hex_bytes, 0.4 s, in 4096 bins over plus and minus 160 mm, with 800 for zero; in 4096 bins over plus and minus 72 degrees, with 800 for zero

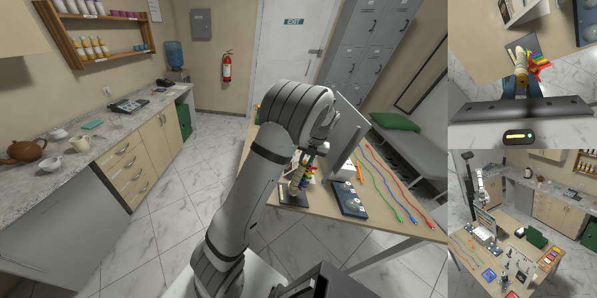R 371 483 493, 0 100 0, 87 0 -50, 23. Base. Head -52 39. Camera 743, 0 63 77, 100 0 0

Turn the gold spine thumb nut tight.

800800800800801815AB9800800800800800
